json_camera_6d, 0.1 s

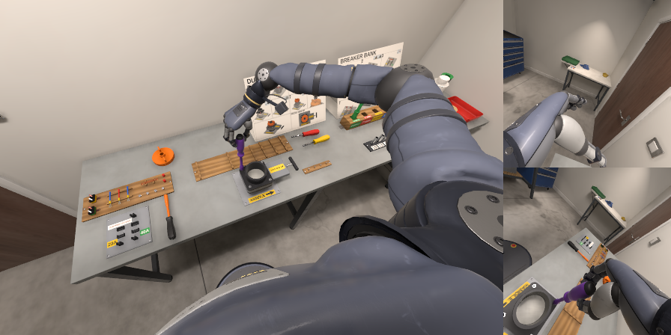R -43 -92 652, -3 54 84, -87 41 -29, 20, tips 15 27 124, 24 65 125, 6 59 124, -10 43 56, -22 42 51. L -506 -1 181, -65 -15 74, 63 -65 42, 96, tips 15 12 123, 21 -106 124, 4 -106 125, -13 -107 122, -28 -104 102. Base. Head -22 57. Camera 1615, 0 -54 -84
{"right": {"position": [-0.043, -0.092, 0.652], "rotation": [0.497, 0.739, -0.454, -0.867, 0.406, -0.289], "gripper": 0.020, "thumb": [0.015, 0.027, 0.124], "index": [0.024, 0.065, 0.125], "middle": [0.006, 0.059, 0.124], "ring": [-0.010, 0.043, 0.056], "little": [-0.022, 0.042, 0.051]}, "left": {"position": [-0.506, -0.001, 0.181], "rotation": [-0.419, -0.741, -0.524, 0.630, -0.653, 0.420], "gripper": 0.096, "thumb": [0.015, 0.012, 0.123], "index": [0.021, -0.106, 0.124], "middle": [0.004, -0.106, 0.125], "ring": [-0.013, -0.107, 0.122], "little": [-0.028, -0.104, 0.102]}, "base": [0.000, 0.000, 0.000], "head": [-0.390, 1.000]}

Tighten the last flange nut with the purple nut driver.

{"right": {"position": [-0.042, -0.091, 0.657], "rotation": [0.368, 0.790, -0.491, -0.930, 0.301, -0.212], "gripper": 0.005, "thumb": [0.018, 0.049, 0.117], "index": [0.021, 0.048, 0.120], "middle": [0.006, 0.054, 0.122], "ring": [-0.010, 0.042, 0.056], "little": [-0.021, 0.041, 0.051]}, "left": {"position": [-0.507, -0.002, 0.182], "rotation": [-0.420, -0.742, -0.523, 0.630, -0.653, 0.420], "gripper": 0.096, "thumb": [0.015, 0.012, 0.123], "index": [0.021, -0.106, 0.124], "middle": [0.004, -0.106, 0.125], "ring": [-0.013, -0.107, 0.122], "little": [-0.028, -0.104, 0.102]}, "base": [0.000, 0.000, 0.000], "head": [-0.388, 0.998]}
